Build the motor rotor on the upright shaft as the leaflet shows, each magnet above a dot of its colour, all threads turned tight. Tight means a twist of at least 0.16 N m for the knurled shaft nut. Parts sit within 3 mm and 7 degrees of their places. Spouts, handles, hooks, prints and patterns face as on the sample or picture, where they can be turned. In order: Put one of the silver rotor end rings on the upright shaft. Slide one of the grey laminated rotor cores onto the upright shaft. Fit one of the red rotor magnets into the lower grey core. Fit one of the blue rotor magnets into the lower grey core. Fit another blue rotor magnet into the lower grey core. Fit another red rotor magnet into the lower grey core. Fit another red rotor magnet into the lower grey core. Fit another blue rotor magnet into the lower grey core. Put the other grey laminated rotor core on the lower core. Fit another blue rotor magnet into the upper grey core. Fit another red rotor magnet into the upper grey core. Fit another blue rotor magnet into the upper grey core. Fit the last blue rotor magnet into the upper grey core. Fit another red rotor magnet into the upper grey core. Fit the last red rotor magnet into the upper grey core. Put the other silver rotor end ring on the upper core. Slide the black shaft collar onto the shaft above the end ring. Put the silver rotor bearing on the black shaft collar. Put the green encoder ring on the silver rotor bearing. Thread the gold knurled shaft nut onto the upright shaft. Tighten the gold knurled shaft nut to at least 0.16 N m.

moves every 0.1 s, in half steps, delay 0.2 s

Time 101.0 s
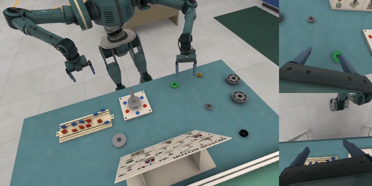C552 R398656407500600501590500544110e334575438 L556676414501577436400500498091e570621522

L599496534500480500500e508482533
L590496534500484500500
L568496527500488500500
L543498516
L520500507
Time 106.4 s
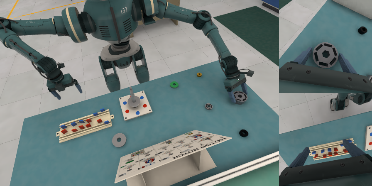C552 R385656374500600500596500529110e328575415 L621690375534577445415500448079e577619470

L500498500500500500490
L500498500500500500490
L500498500500500500490
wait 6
L500498498
hold
hold
L500480500
L496458499
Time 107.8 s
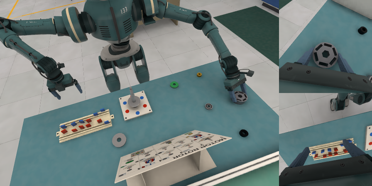C552 R385656374500600501596500529110e328575415 L621690375534577446415500448075e577619470

L479430497498504500500
L457414500498510500500
L432418500498516499500
L413434498498520499500
L400452495498524500500
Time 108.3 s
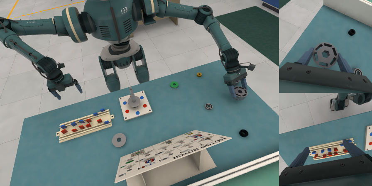C552 R386656374500600501596500529110e328575415 L613675375530577444412500453075e579613477

L398458496498524500500
L394464497500524500500
L395466499500526498500
L392466497498526499500
L394466497498526500500
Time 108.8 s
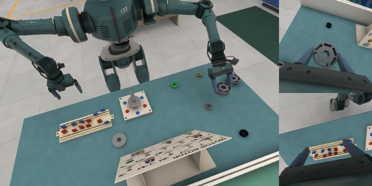C552 R386656374500600501596500529110e328575415 L585666374516577439403500474075e580609482

L392466497498526500500e501494494
L392466497498526500500e501492487
L393466499498526500500
L393466501498524500500
L393466499498524500500
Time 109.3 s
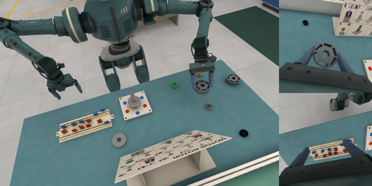C552 R385656374500600501596500529110e328576415 L554657374500577436400500500075e580608480

L395466499498524500500
L395466499498526500500
L395468501500526500500
L395468501500524500500
L395468501498524500500e486502442
